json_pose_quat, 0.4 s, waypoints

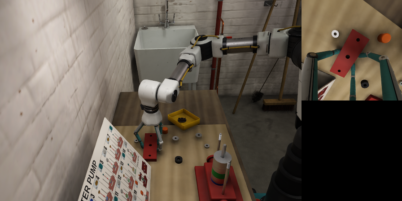R 626 -43 23, 0 0 -100, -100 -2 0, 54, tips 0 -47 199, 20 18 197, -20 17 197. Camera 560 731 788, 7 -83 -56, -100 -5 -5
{"arm": {"position": [0.626, -0.043, 0.023], "rotation": [0.001, 0.713, -0.701, -0.002], "gripper": 0.054, "thumb": [0.000, -0.047, 0.199], "index": [0.020, 0.018, 0.197], "middle": [-0.020, 0.017, 0.197]}}

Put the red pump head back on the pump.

{"arm": {"position": [0.627, -0.043, 0.031], "gripper": 0.038, "thumb": [0.000, -0.014, 0.193], "index": [0.022, -0.007, 0.194], "middle": [-0.023, -0.006, 0.194]}}
